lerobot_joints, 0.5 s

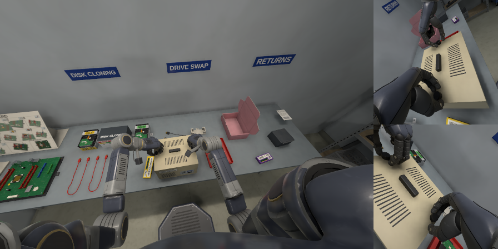R joints 57 -3 -64 98 6 -61 -14, 448 -111 995, 0 0 -100, 94 33 0, 24, tips 15 28 124, 24 67 125, 6 66 125, -10 40 66, -21 39 59. L joints 19 13 -22 84 38 -80 -65, 454 108 994, 0 0 -100, -39 92 0, 24, tips 15 -27 125, 24 -67 125, 7 -66 125, -10 -41 66, -21 -39 60. Torso joints 825. Base. Head -10 52. Camera 106 -11 1679, 61 -11 -79, -17 -98 0
{"right_j1.pos": 56.6, "right_j2.pos": -2.7, "right_j3.pos": -64.2, "right_j4.pos": 98.4, "right_j5.pos": 5.9, "right_j6.pos": -61.2, "right_j7.pos": -13.7, "right_grip.pos": 25, "right_thumb_x.pos": 14.7, "right_thumb_y.pos": 27.5, "right_thumb_z.pos": 124.2, "right_index_x.pos": 24.2, "right_index_y.pos": 66.5, "right_index_z.pos": 125.3, "right_middle_x.pos": 5.9, "right_middle_y.pos": 66.4, "right_middle_z.pos": 125.4, "right_ring_x.pos": -9.8, "right_ring_y.pos": 39.9, "right_ring_z.pos": 65.9, "right_little_x.pos": -21.4, "right_little_y.pos": 38.8, "right_little_z.pos": 59.4, "left_j1.pos": 19.1, "left_j2.pos": 13.4, "left_j3.pos": -21.9, "left_j4.pos": 83.9, "left_j5.pos": 38.5, "left_j6.pos": -80.1, "left_j7.pos": -65.4, "left_grip.pos": 25, "left_thumb_x.pos": 15.5, "left_thumb_y.pos": -27.1, "left_thumb_z.pos": 124.6, "left_index_x.pos": 23.9, "left_index_y.pos": -66.6, "left_index_z.pos": 125.1, "left_middle_x.pos": 6.7, "left_middle_y.pos": -66.4, "left_middle_z.pos": 125.1, "left_ring_x.pos": -9.8, "left_ring_y.pos": -40.6, "left_ring_z.pos": 66.0, "left_little_x.pos": -21.0, "left_little_y.pos": -38.8, "left_little_z.pos": 59.8, "t1.pos": 824.7, "forward.pos": 0.0, "left.pos": 0.0, "turn_left.pos": 0.0, "pan.pos": -10.0, "tilt.pos": 52.0}

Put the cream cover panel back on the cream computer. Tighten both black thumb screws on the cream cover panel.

{"right_j1.pos": 48.5, "right_j2.pos": 23.3, "right_j3.pos": -63.0, "right_j4.pos": 82.7, "right_j5.pos": 52.9, "right_j6.pos": -74.7, "right_j7.pos": -62.3, "right_grip.pos": 25, "right_thumb_x.pos": 14.7, "right_thumb_y.pos": 27.2, "right_thumb_z.pos": 124.3, "right_index_x.pos": 23.3, "right_index_y.pos": 66.6, "right_index_z.pos": 125.3, "right_middle_x.pos": 5.9, "right_middle_y.pos": 66.6, "right_middle_z.pos": 125.4, "right_ring_x.pos": -9.8, "right_ring_y.pos": 39.9, "right_ring_z.pos": 66.0, "right_little_x.pos": -21.2, "right_little_y.pos": 38.8, "right_little_z.pos": 59.5, "left_j1.pos": 11.0, "left_j2.pos": -0.5, "left_j3.pos": -24.5, "left_j4.pos": 97.6, "left_j5.pos": -0.3, "left_j6.pos": -60.4, "left_j7.pos": -0.4, "left_grip.pos": 25, "left_thumb_x.pos": 15.0, "left_thumb_y.pos": -27.3, "left_thumb_z.pos": 124.6, "left_index_x.pos": 23.2, "left_index_y.pos": -67.1, "left_index_z.pos": 125.5, "left_middle_x.pos": 6.7, "left_middle_y.pos": -66.4, "left_middle_z.pos": 125.2, "left_ring_x.pos": -9.8, "left_ring_y.pos": -40.7, "left_ring_z.pos": 65.2, "left_little_x.pos": -20.7, "left_little_y.pos": -38.7, "left_little_z.pos": 59.9, "t1.pos": 824.7, "forward.pos": 0.0, "left.pos": -0.1, "turn_left.pos": 0.0, "pan.pos": -9.9, "tilt.pos": 52.0}
